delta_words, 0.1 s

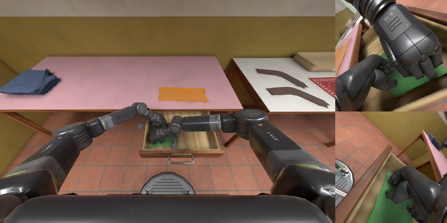R -61 684 274, -1 100 1, -100 -1 -2, 23, tips 15 28 123, 21 65 125, 4 66 125, -12 65 122, -28 67 109. L -56 683 377, -2 100 0, -100 -2 0, 26, tips 15 -26 125, 21 -67 125, 4 -67 126, -12 -68 122, -28 -70 109. Base. Head 0 52. Camera 1413, 0 80 61, 100 0 0

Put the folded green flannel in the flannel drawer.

R left 3 down 1 close 10t501507499i500497500m500499500r500498500l500498500 L left 4 down 1 tipaway 0t499500500i500501500m500499499r500500500l500500500 B500500500 E500500
